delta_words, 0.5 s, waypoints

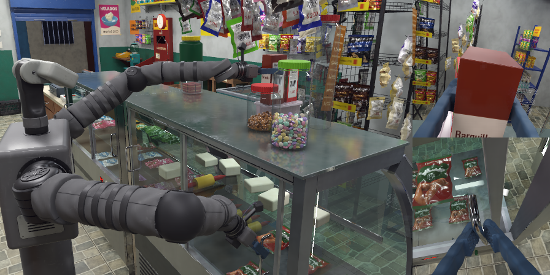R 176 682 988, 56 74 36, 53 1 -85, 9. L 279 174 1503, 87 4 48, 48 0 -88, 58. Camera 1596, 0 30 96, 100 0 0

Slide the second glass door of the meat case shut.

R right 25 near 39 cw 1 close 9 L right 0 tipaway 0 close 5
